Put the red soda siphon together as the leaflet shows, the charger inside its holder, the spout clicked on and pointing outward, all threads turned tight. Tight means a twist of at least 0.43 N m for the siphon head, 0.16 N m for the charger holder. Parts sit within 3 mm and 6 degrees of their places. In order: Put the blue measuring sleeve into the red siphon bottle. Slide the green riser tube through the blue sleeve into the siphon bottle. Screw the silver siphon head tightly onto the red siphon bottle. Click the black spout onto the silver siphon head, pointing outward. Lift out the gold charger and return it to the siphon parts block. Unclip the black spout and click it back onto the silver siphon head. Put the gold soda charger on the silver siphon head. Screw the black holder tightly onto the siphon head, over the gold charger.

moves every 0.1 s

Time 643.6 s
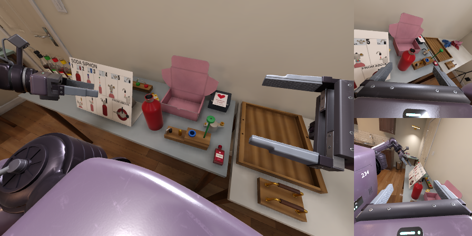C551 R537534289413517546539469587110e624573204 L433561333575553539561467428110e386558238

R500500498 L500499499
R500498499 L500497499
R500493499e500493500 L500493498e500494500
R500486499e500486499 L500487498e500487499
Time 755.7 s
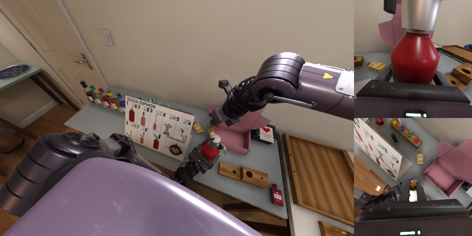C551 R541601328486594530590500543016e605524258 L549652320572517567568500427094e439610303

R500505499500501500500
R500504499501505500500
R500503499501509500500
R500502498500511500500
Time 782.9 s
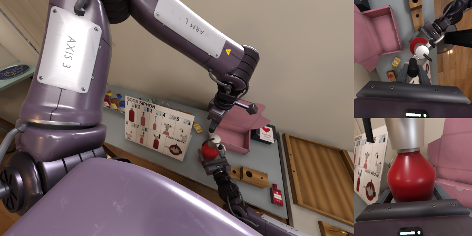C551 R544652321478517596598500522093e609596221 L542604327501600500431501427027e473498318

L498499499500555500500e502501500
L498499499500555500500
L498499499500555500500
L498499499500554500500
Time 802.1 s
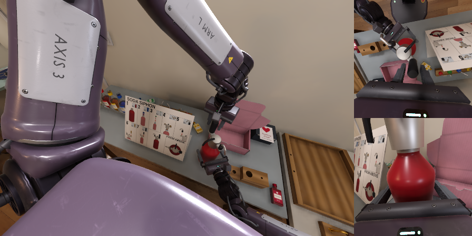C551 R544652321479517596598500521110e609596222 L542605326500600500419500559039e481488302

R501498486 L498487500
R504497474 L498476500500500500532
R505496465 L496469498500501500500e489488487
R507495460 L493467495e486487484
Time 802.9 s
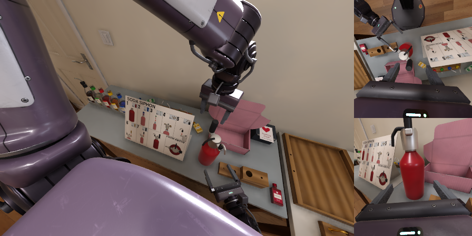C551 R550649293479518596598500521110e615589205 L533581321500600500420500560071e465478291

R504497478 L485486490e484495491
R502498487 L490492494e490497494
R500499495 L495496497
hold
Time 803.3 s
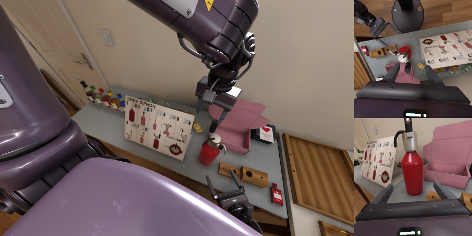C551 R551648288479517596598500521110e616586201 L530578318500600500420500560071e460476288

hold
hold
hold
hold
hold
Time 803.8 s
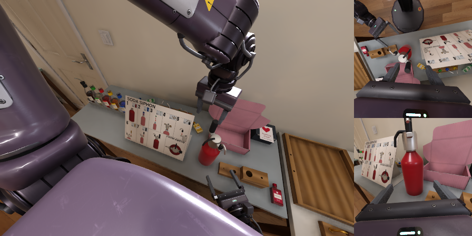C551 R551648288479517596598500521110e616586201 L530578318500600500420500560071e460476287

R498500499
hold
hold
R499499500
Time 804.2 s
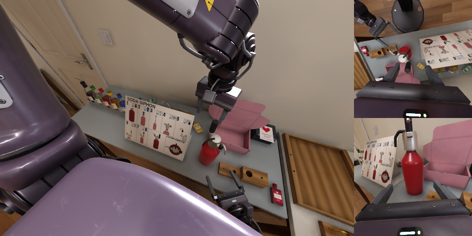C551 R551648288479517596598500521110e616587201 L530578318500600500420500560071e460476287

hold
hold
hold
hold
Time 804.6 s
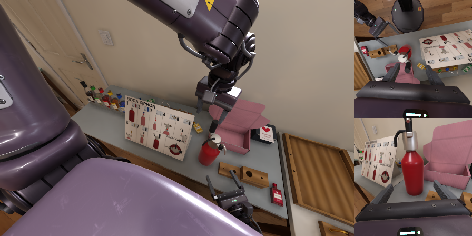C551 R551648288479517596598500521110e616586201 L530578318500600500420500560071e460476287

done
